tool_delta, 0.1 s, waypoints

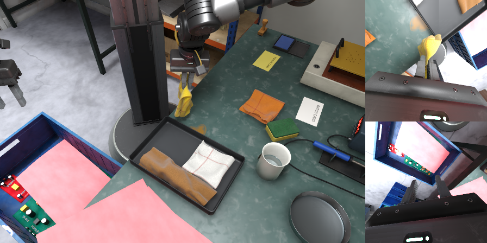R -474 531 477, 2 99 -10, 99 0 16, 45. L 13 577 595, -7 100 0, -100 -7 -5, 7. Base. Camera 741, 0 79 61, 100 0 0

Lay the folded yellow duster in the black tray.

R500500500500501500500 L519525501499498519498 B500500500
